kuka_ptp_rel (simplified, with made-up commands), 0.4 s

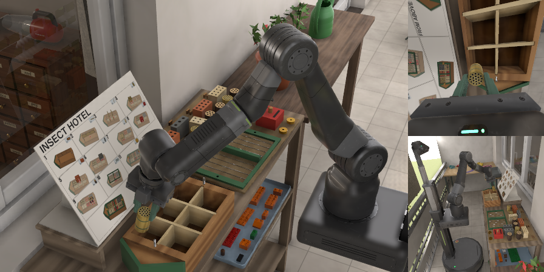R joints -50 42 80 -14 51 -30, 510 370 992, 24 -1 -97, -97 3 -24, 36. Torso joints 492. Base. Camera -94 1282 1995, 35 -74 -58, -90 -43 0

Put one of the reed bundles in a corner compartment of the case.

PTP_REL {A1 -0.04, A2 1.41, A3 0.83, A4 -0.47, A5 -2.16, A6 0.76}
GRIP(31.9)
